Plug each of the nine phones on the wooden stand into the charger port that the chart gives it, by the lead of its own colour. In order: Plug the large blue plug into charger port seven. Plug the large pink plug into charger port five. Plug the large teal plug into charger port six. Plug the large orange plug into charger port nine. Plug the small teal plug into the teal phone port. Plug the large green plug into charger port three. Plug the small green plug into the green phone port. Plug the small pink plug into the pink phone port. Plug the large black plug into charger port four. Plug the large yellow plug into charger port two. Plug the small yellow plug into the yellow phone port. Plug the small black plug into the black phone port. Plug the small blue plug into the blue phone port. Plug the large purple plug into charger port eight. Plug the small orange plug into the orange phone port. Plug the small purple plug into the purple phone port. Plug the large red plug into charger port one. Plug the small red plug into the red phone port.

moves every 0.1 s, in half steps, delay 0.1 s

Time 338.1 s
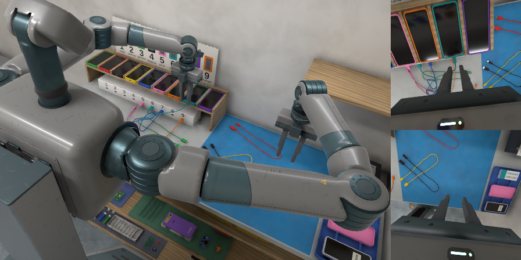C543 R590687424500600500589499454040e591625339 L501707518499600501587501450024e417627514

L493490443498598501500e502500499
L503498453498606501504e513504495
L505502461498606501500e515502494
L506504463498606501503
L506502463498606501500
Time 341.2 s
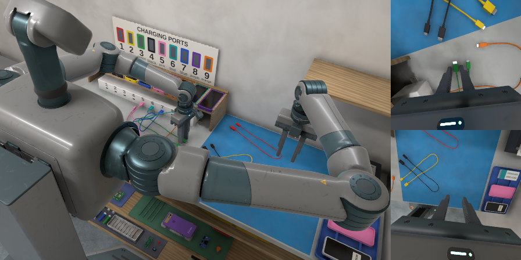C543 R590687424500600500589499454040e591625339 L502745496499600500440499420025e422651509

L497498499500502500490
L497498499
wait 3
L497502499
L497504499
L497506499
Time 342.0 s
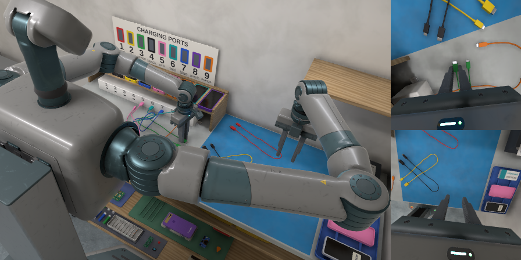C543 R590687424500600500589499454040e591625339 L502745495499600500439499421016e422651509

hold
L497506499
hold
L497504499500500500492
L497504499500500500492
L497504499500500500492
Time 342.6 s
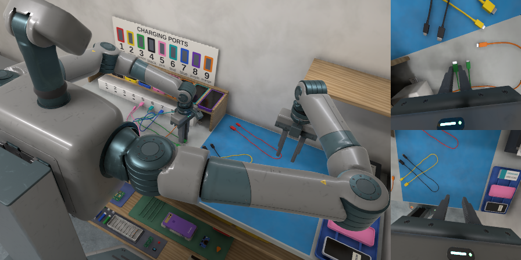C543 R590687424500600500589499454040e591625339 L502745495499600500439499421016e422651509

hold
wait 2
L511490492502496499500
L528476481502494499500
L555462467500490500500
L570454457500488500500e573480466
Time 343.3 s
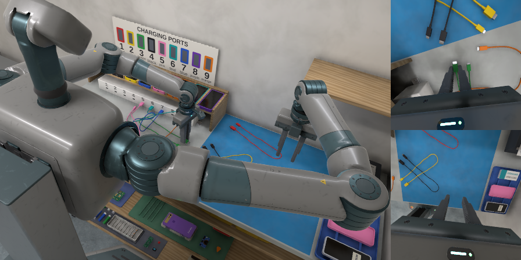C543 R590687424500600500589499454040e591625339 L505743494499600500441500419015e424651508

L579452449500486500500e578478459
L579450449502486499500e581478455
L575442449501486497500e572476457
L567432451501486497500e567470460
L557420454499486498500e558460465
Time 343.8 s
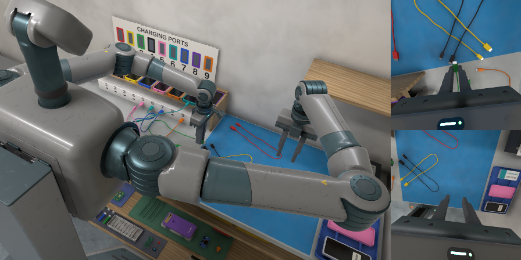C543 R590687424500600500589499454040e591625339 L522733483499600500450500414015e440646500

L546414453500486500500
L537406458500486500500
L530402459500486500500
L522398464500484500500
L515396468500482500500
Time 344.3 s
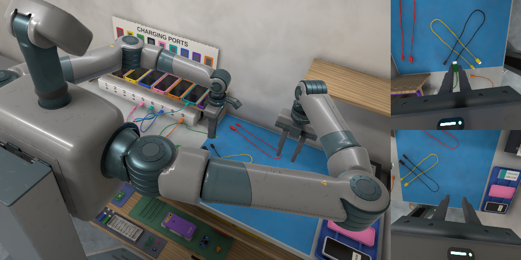C543 R590687424500600500589499454040e591625339 L532714474500600500459500409015e449636494

Re501500506 L506394472500480500500e514440488
L500392478500478500500e509436491
L492390481500478500500e503434494
L491396482498478501500e503438492
L490410485498480501500e501448493
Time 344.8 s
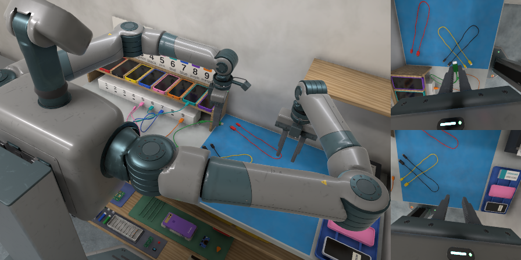C543 R590687424500600500589499454040e591625339 L533691469500600501474501403015e451622493

L492428489498484501500e501460493
L494454492500490500500e503478494
L494474497
hold
hold
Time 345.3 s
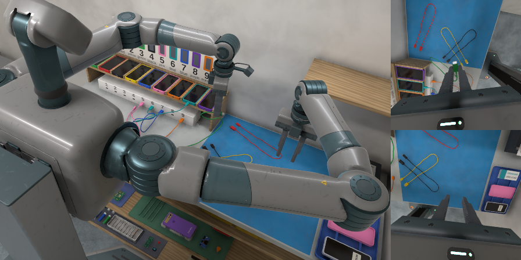C543 R590687424500600500589499454040e591625339 L532679467500600500483500401015e451614492

L497498499
hold
hold
hold
hold
